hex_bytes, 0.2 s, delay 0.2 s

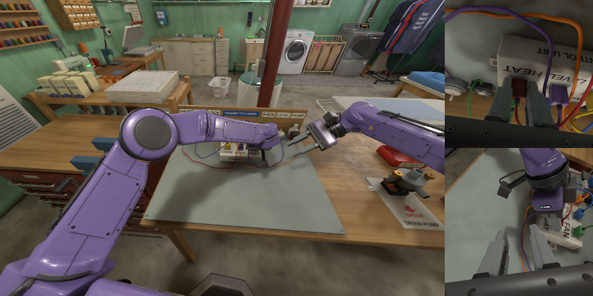R 260 374 395, -78 62 -3, -32 -36 88, 33. L 146 461 494, 4 80 59, -100 0 7, 23. Base. Camera 524, 0 69 73, 100 0 0

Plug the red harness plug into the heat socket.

800800800800800800A6B7C87FA7C98057DB7FBFFF800800800
